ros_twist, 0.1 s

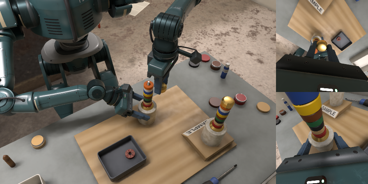R 448 167 70, 34 78 -53, 92 -40 1, 71. L 509 186 256, 0 0 -100, 60 -80 0, 36. Base. Camera 932 -81 784, -60 27 -75, 40 92 0

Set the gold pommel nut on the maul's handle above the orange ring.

right_twist: {linear: {x: 0.000, y: 0.000, z: 0.000}, angular: {x: 0.00, y: 0.00, z: 0.00}}
right_gripper: {position: 0.062}
left_twist: {linear: {x: -0.097, y: -0.023, z: 0.028}, angular: {x: -0.02, y: -0.02, z: 1.77}}
left_gripper: {position: 0.000}
cmd_vel: {linear: {x: 0.000, y: 0.000}, angular: {z: 0.00}}
